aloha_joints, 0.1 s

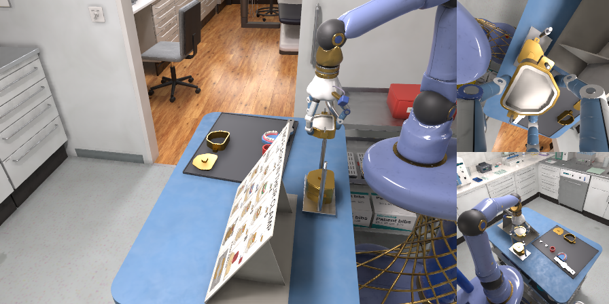R joints -50 2 -26 110 0 68 24, 390 148 249, 1 -1 -100, 100 0 1, 76, tips 0 -47 146, 40 23 146, -39 23 146. Torso joints 570. Base. Camera 438 1064 779, 19 -80 -57, -98 -21 -4
[-0.872, 0.034, -0.452, 1.918, 0.003, 1.190, 0.423, 0.54, 0.000, -0.047, 0.146, 0.040, 0.023, 0.146, -0.039, 0.023, 0.146, 0.570, 0.000, 0.000, 0.000]

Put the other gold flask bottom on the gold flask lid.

[-0.899, 0.064, -0.411, 2.009, 0.026, 1.075, 0.480, 0.43, 0.000, -0.019, 0.139, 0.006, 0.004, 0.133, -0.006, 0.003, 0.134, 0.570, 0.000, 0.000, 0.000]
